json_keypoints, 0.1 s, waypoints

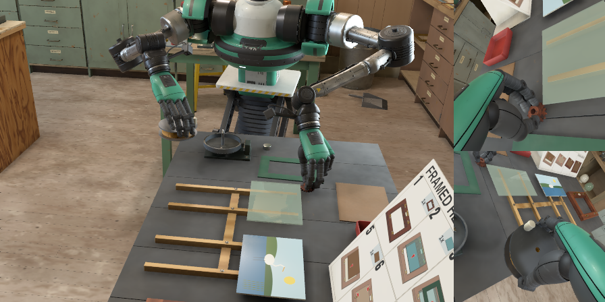R 571 -96 132, -2 -2 -100, 64 77 -3, 92, tips 9 19 127, 21 126 111, 3 126 114, -13 123 111, -29 118 91. L 567 272 19, 2 1 -100, -83 -56 -2, 11, tips 15 -33 124, 24 -60 125, 6 -58 124, -10 -40 61, -21 -40 55. Base. Camera 1649 354 644, -86 -24 -45, -28 96 3
{"right": {"points": [573.6, -93.0, 252.3, 535.6, -138.9, 134.1, 606.7, -52.6, 130.7], "thumb": [8.7, 19.4, 126.5], "index": [21.5, 126.2, 111.4], "middle": [3.3, 126.4, 114.0], "ring": [-12.6, 122.8, 111.5], "little": [-28.9, 118.2, 91.0]}, "left": {"points": [563.9, 270.7, 138.5, 553.7, 263.1, 18.2, 579.5, 280.5, 18.9], "thumb": [14.7, -33.2, 123.5], "index": [24.4, -60.4, 125.0], "middle": [5.6, -58.3, 124.0], "ring": [-9.7, -40.2, 60.6], "little": [-20.9, -40.0, 54.9]}, "base": [0.0, 0.0, 0.000]}

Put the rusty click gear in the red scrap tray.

{"right": {"points": [573.0, -92.5, 253.1, 539.7, -132.7, 134.6, 601.7, -57.5, 131.7], "thumb": [9.9, 35.3, 125.3], "index": [20.8, 121.1, 114.6], "middle": [4.1, 121.8, 115.9], "ring": [-12.6, 121.9, 111.3]}, "left": {"points": [562.7, 271.5, 140.5, 557.4, 267.0, 20.3, 574.2, 277.9, 20.8], "thumb": [16.0, -44.9, 119.7], "index": [22.9, -52.8, 122.4], "middle": [6.3, -54.8, 122.1], "ring": [-9.7, -40.1, 58.5], "little": [-20.9, -39.9, 53.2]}, "base": [-0.3, -0.2, -0.001]}
